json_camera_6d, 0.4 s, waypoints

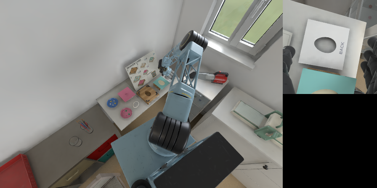R 299 -222 1381, 36 19 91, 79 45 -40, 150, tips 0 -87 176, 30 86 178, 0 86 178, -30 86 178. Camera 1135, 0 -54 -84
{"arm": {"position": [0.299, -0.222, 1.381], "rotation": [0.492, -0.870, -0.012, 0.794, 0.455, -0.405], "gripper": 0.150, "thumb": [0.000, -0.087, 0.176], "index": [0.030, 0.086, 0.178], "middle": [0.000, 0.086, 0.178], "ring": [-0.030, 0.086, 0.178]}}

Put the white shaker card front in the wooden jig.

{"arm": {"position": [0.306, -0.227, 1.405], "rotation": [0.492, -0.871, -0.013, 0.794, 0.454, -0.404], "gripper": 0.150, "thumb": [0.000, -0.088, 0.176], "index": [0.030, 0.086, 0.178], "middle": [0.000, 0.086, 0.178], "ring": [-0.030, 0.086, 0.178]}}
